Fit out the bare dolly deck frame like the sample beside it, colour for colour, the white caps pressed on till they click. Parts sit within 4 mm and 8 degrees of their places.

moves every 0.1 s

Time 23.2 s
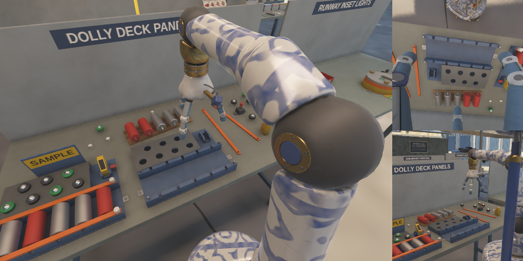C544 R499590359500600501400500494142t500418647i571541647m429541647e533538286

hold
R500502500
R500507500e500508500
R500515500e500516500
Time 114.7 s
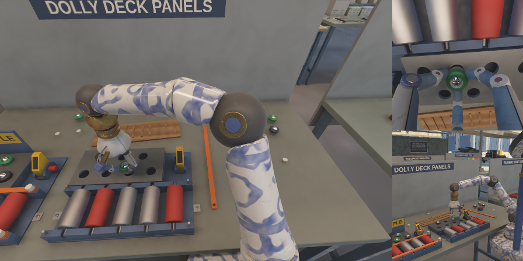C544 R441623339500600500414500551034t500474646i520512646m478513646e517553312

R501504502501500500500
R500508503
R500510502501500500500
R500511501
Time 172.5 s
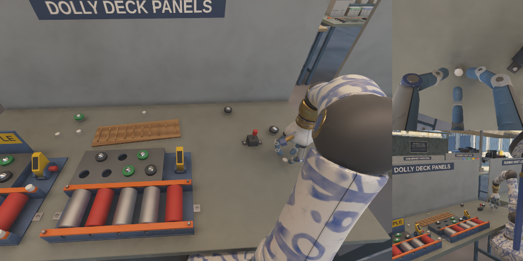C544 R583631359500600499495501600035t500474647i522513647m478513647e549541292

R499508501t500505500i495497500m505497500
R499515503500500499500t500505500i495497500
R499516502t500505500i495497500m505497500
R500513500t500505500i495497500m505497500
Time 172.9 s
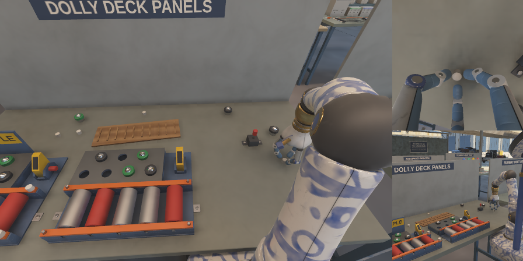C544 R583637359500600499495501600024t500480647i517510647m483510647e549542293

R500508500t500505500i495497500m505497500
R500504500t500505500i495497500m505497500
Rt500505500i495497500m505497500
Rt500502499i496498498m504497498
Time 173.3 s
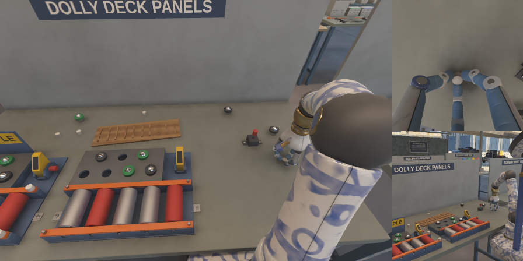C544 R583639359500600499495501600015t500485647i513507648m487508648e550542294

Rt500506496i491495494m510494494
Rt500510494i486492491m515491490
Rt500512494
Ri489494494m512491492
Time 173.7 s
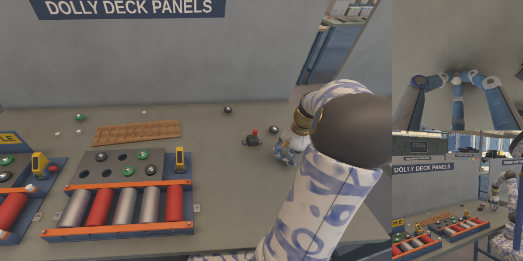C544 R583639359500600499495501600012t500484646i511505646m489508647e550542294

R500499500i488495493
R500494500m512490492
R499488500
R491485497500501500500
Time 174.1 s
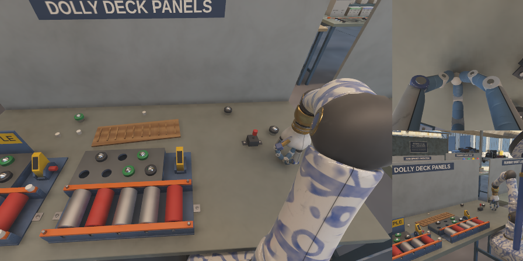C544 R583636359500600499495501600012t500484646i511506645m488508647e549541293

R480485494500502500500
R462485488500504500500t500511495i490494495m513490492
R447486484500506500500
R439486481500507500500
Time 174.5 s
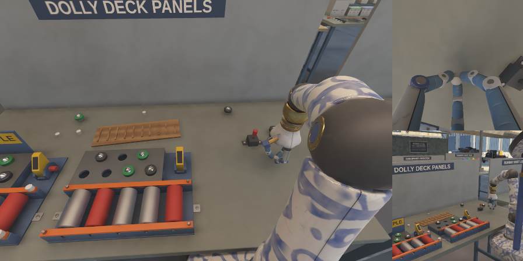C544 R567630354501600500501500600012t500484646i511506646m488507647e542538284

R437486480500507500500
R437487480499507500500
R437488480499507501500
R437489480499507501500
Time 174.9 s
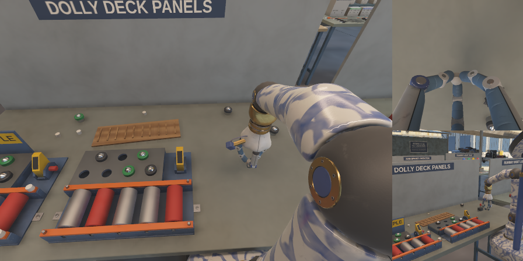C544 R540625345501600500511500599012t500484646i511506646m488507647e536535269

R437490480500507501500m513489491
R436491480500507501500
R436492480499507501500
R437494480499507501500
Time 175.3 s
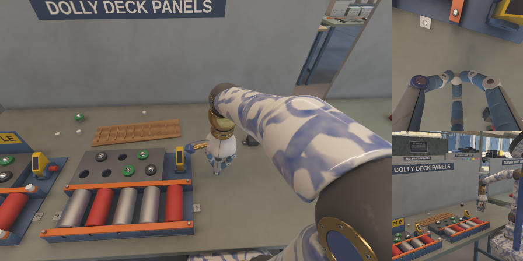C544 R516621338502600500520499598012t500484646i511506646m487506646e533535262

R441495482500506501500
R455497486500505501500
R471499491499503501500
R486500496i490494494m513491492
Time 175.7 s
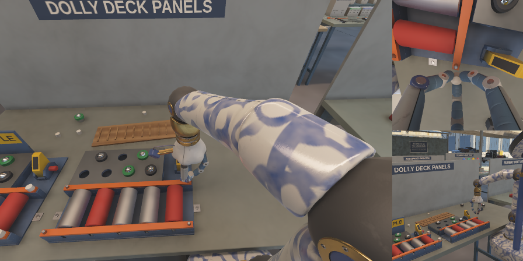C544 R495620330502600500529499596012t500484647i511506646m487506646e532535263

hold
hold
hold
hold
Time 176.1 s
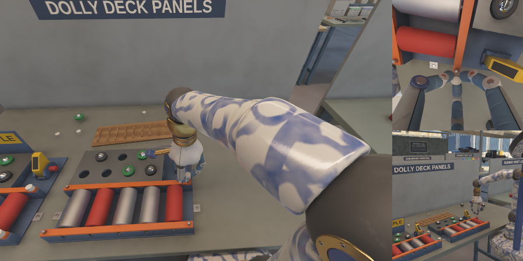C544 R492620330501600499529500596012t500484647i511506646m487506646e532535263

R500501500
Rt499512494
hold
hold
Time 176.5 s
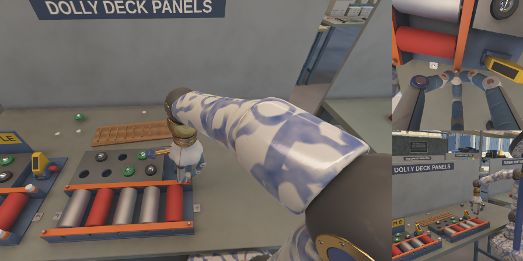C544 R492620330501600499529500596012t500484646i511506646m487507646e532535264

R500505500500500501500
R500509499501500502500
R500510500
R500509499
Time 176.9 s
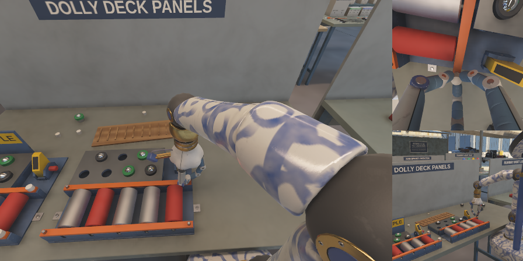C544 R492623330499600500529500596012t500484646i511506646m487507646e532535264

R500506500
hold
hold
hold
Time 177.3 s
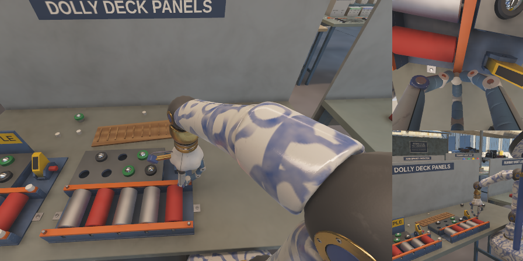C544 R492625329499600500529500596012t500484646i511506646m487506646e532535264

R500501500t499519489i482489488m521485485
R500503500t499528482i471483477m531480473
R500506500t499529481i470483475m533479471
R500508500t499529481i471483476
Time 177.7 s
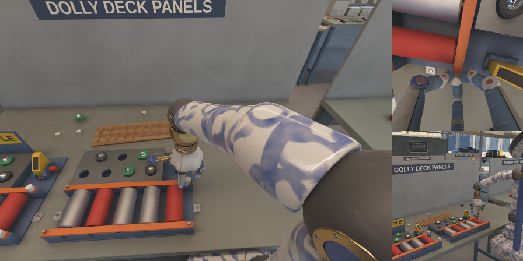C544 R492626330499600500529500596010t500485646i510505645m488507646e532535265

R500510500t499529481
R500514500t499528481i472484477m531478472
R500514500t500527482i469483473m533481472
hold
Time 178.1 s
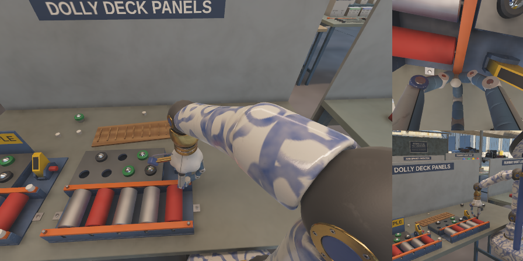C544 R492627330499600501529500596009t500485645i509505644m489506644e531535266

Rm531482475
hold
R500510499t500522488i476487483m524485483
R500504499t500508497i491495496m509494496
R500499500t500499500i500500501m500500501
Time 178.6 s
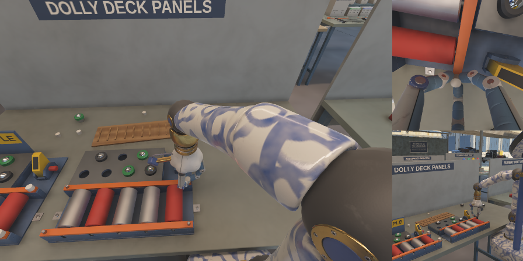C544 R492627330499600500529500596011t500484646i510505644m489507644e532535265

R500498500t500499500i500500499m499500500
Rt500498500i500500499m500500499
R500499498i501501499m500500499
R500497498t500496500i505503500m497502500
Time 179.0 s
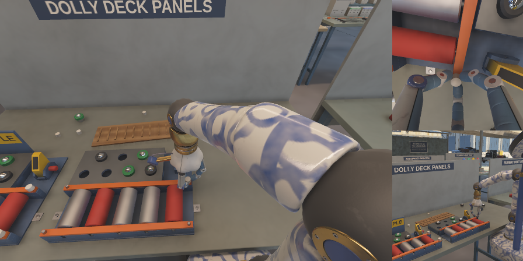C544 R492626329499600500529500596016t500482646i512506645m487508645e532535264

R500492498500500499500t500496500i507505501m495503501
R500488499i507505501m494503501
R500488500i504503501
R501489501
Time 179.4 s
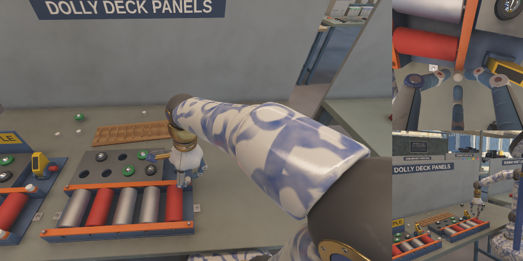C544 R492622329500600500529500596029t500478646i519511646m481512646e532535263

R500493501i500500501
R500498500i500500501
hold
hold
R500501500t500504501i495497500m503498501
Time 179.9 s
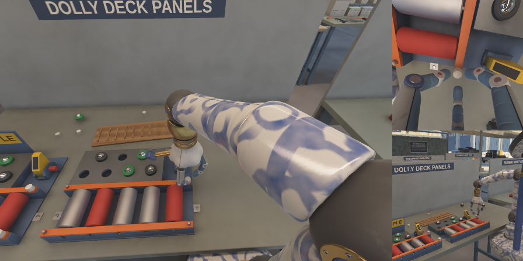C544 R492620329500600500529500596029t500478646i520511647m480512646e532535262

hold
R500502500t500505500i495497500m504497500
Rt500506500i495497500m505497500
R500501500t500506500i495497500m505497500
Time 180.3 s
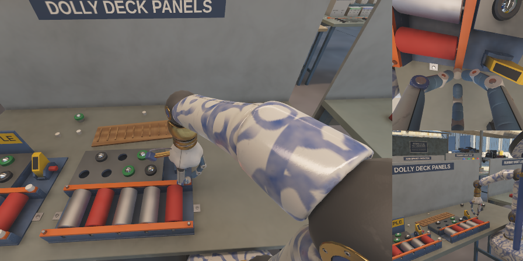C544 R492621329500600500529500596018t500484647i514508647m484509647e532535262

R500501500t500506500i495497500m505497500
R500502500t500506500i495497500m505497500
R501502500t500506500i495497500m505497500
R501503500t500506500i495497500m505497500
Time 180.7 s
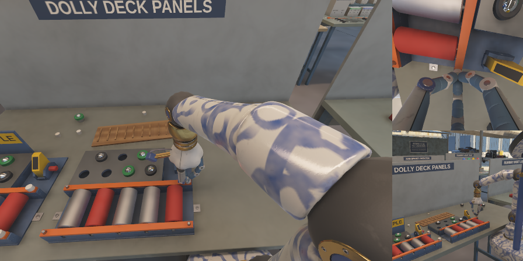C544 R492622329500600500529500596002t500492647i508504647m491506647e532535263

R500505500i495497499m505497499
R500508499t500502499i497498499m502499499
R500512500t500507496i491495494m508495495
R500515500
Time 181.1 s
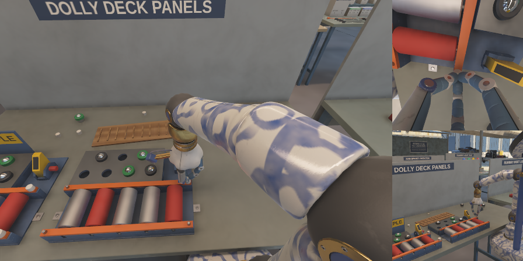C544 R492623329500600501529499596001t500493647i507505647m492505647e532535263

R500516499
R500516500
hold
R500511500
R500507500
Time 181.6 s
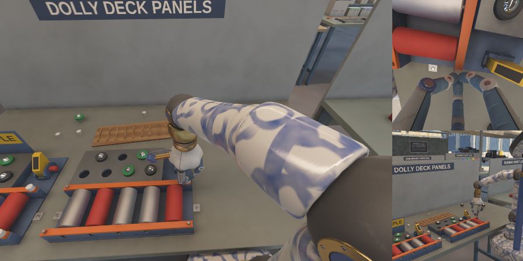C544 R492623329500600501529499596002t500493647i508505647m491506647e532535263

R500506500
hold
hold
R500497500t500504497i493495496m506496496
R502488501t500495499i502500498m498500498
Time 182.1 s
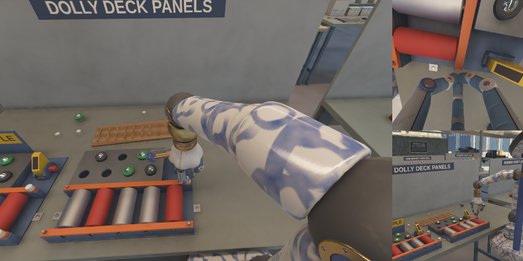C544 R492621329500600500529500596000t500494646i506504646m493505646e532535263

R507484506500498500500t500484500i513506500m488506500
R515485512500495500500t500482501i516509501m485508501
R527489523499489500500
R538492532500485500500t500494500
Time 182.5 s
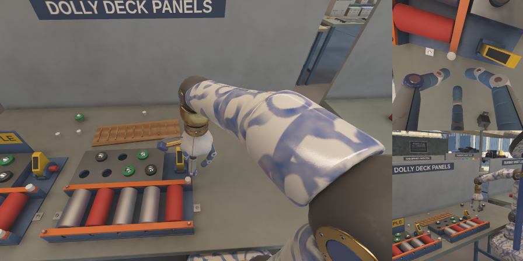C544 R501615336500600500517500598033t500475647i521512647m479512646e533535263

R544495536500483500500
R545497537500483500500m499501500
R546498537500483500500
R546500537501482500500
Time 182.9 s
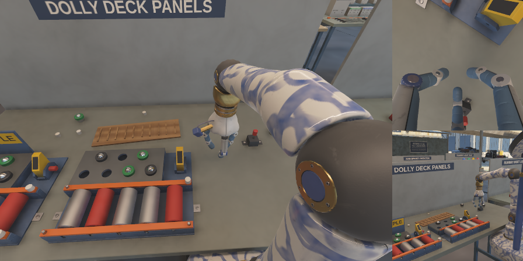C544 R521614352499600499491501600036t500474646i523513647m477513646e534535273

R546501537501482500500
R546502538501482500500
R545504538501482499500
R545505538501483499500e517511535
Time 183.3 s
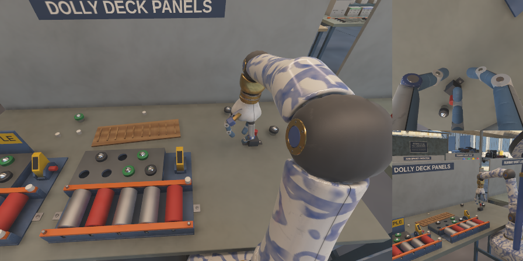C544 R540615369499600499465501594036t500474646i523513647m477513646e538538288

R545506537501483500500
R543507535501484500500
R532508526501488500500
R519508517501492500500
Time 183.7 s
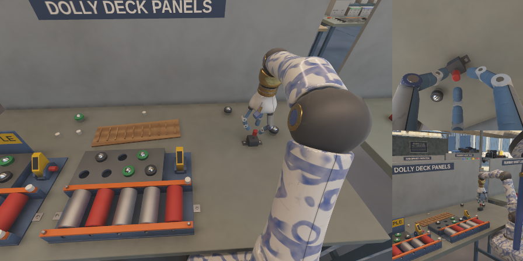C544 R555618381499600499448500585036t500474646i523513647m477513646e546545302

R508505508501496499500
R502502503
R500500500
hold
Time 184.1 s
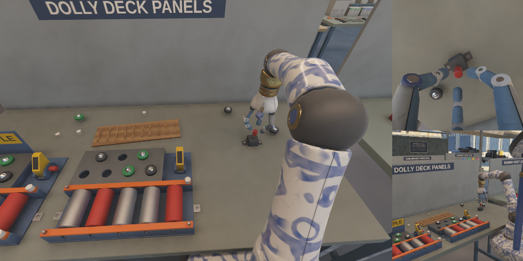C544 R558619383500600500445500583036t500474646i523513647m477513646e547546304

R500501500t500502500i497498500m502499500
R499506501t500508500i492495500m507496500
R498512501501499500500t500512500i489494499m510494500
R499513500t500512500i490494499m510494500
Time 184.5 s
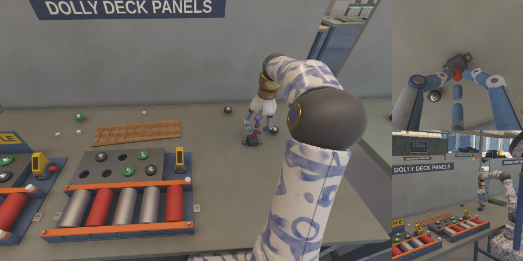C544 R557622383500600501444499583018t500484647i515508647m484509647e547546304

R500510500t500505500i495497500m505497500
R500507500i499500500
Rt500510495i486493492m514492492
R500502500t500519488i475486482m525486482
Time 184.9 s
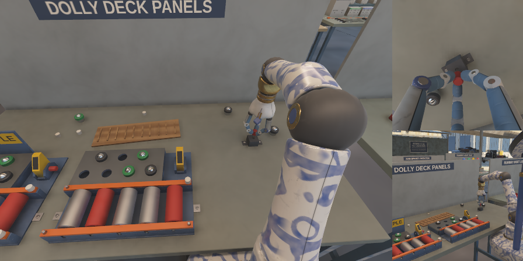C544 R557625384500600501444499583012t500487646i513507647m487507647e547546304

Rt500524485i470483476m530483476
Ri470483476m530483476
Rt500525484i467482473m533482473
Rt500526483i467481472m534481472
Ri467481471m534481471
R500498500
R500489500
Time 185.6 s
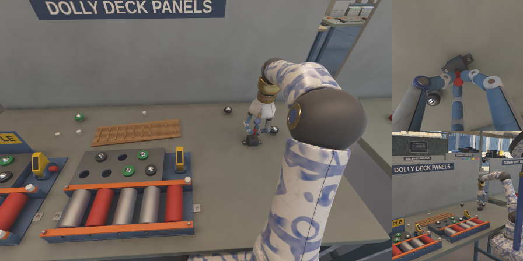C544 R557625384500600501444499583011t500488645i512507646m487507646e547546304

R500480500
R500475500
R499474500
R496479498499500503500
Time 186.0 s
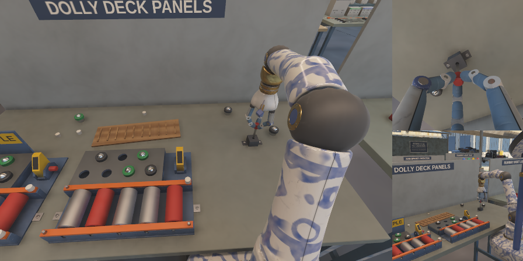C544 R557615383500600501444499583011t500488645i512507646m487507646e547546303

R492486495499500508500
R486494490499501514500
R479499484499501520500
R475504482499500524500
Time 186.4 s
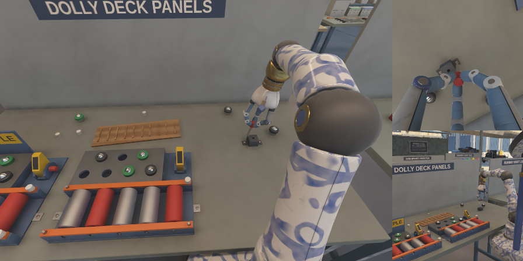C544 R550611379480598499445490583011t500488645i512507646m487507646e548544300

R474507482499500525500
R475511482498500525500
R474514482498500525500
R474516482498501525500
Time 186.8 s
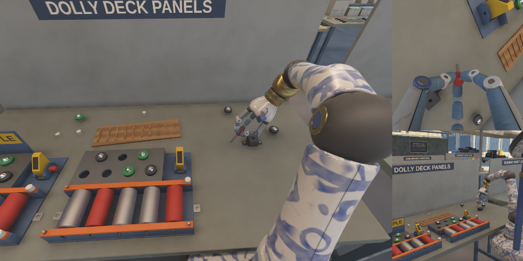C544 R540615372451587497451475583011t500488645i512507646m487507646e552544297

R474517481499501525500i466482471m534482471
R474519481499500525500
R474520481498500525500
R473520481498500525500
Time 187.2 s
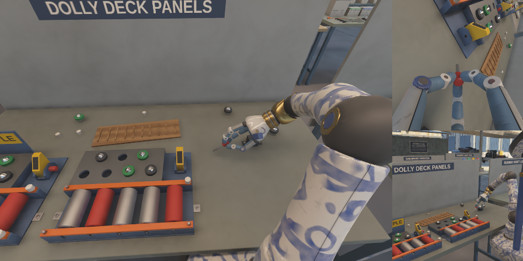C544 R526623363420560496465459584011t500489645i512507646m487507646e558545298

R473519481499500524500
R473518481499500524500
R475517482498500523500
R481514487498500517500
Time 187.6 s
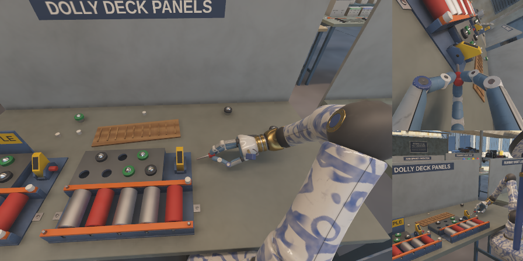C544 R514630355404528494481451585011t500489645i512507646m487507646e566552305

R488511492499500510500
R494507495500500505500
R498503498
hold
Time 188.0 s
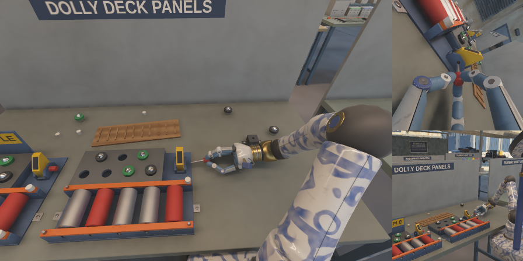C544 R511633353402518495486450586011t500489645i512507646m487507646e570556308

R500500500
hold
hold
R498500500t500525484m535483471
R496501501500500501500
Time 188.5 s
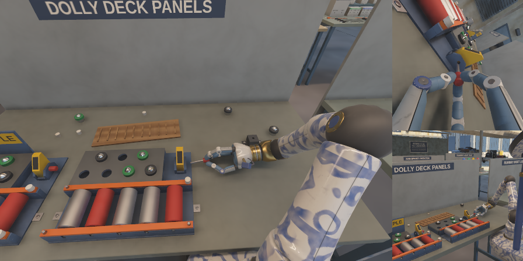C544 R510633353402518494486450586011t500489645i512507646m487508646e570556308

R496501501
R496500501
R496500501
R496501501501500501500
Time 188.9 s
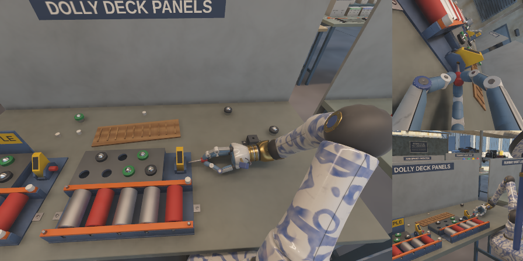C544 R508633353402517494486450586011t500489645i512507646m487508646e569557309

hold
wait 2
R500499500
R499499500499500500500
R497499500
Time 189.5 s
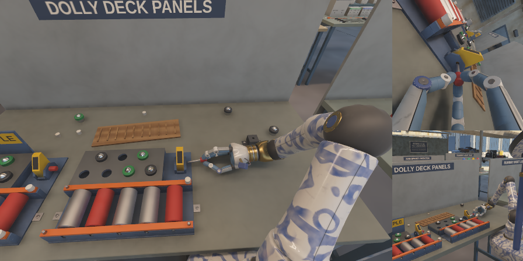C544 R508633353402517494487450586011t500489645i512507646m487508646e569557310

R496500500
R495500499
R494500499
R494499500t500524484i465483471
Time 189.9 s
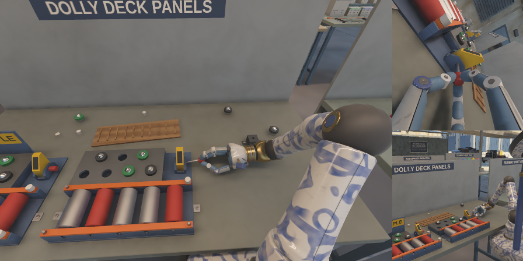C544 R506633353402517494487450586011t500489645i512507646m487508646e569557310

R495499500
R496500500
hold
hold
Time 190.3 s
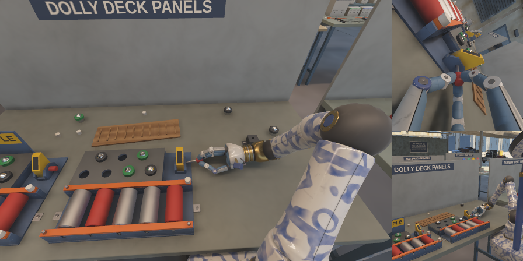C544 R504633353402517494487450586011t500489645i512507646m487508646e568557310

R496503499500500496500
R492506497501500493500
R489506497501500493500
R488504499500500495500
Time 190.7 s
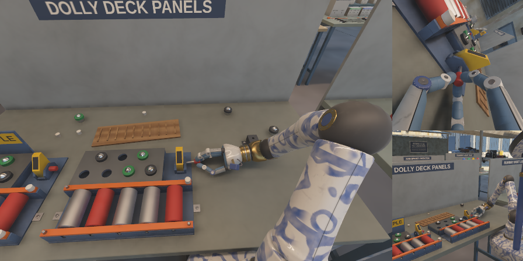C544 R501635352403523494483451585011t500489645i511508645m487507647e565555309

R487502500i467482473m537483470
R487502499500500498500
R488502499
R488501499i469481474m538485469
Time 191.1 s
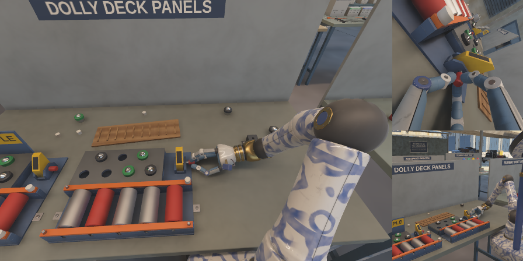C544 R496636352403525494482451585011t500489645i510508644m486507647e563554309

R490501500
R493501500
Rt500524485m539485468
hold
hold
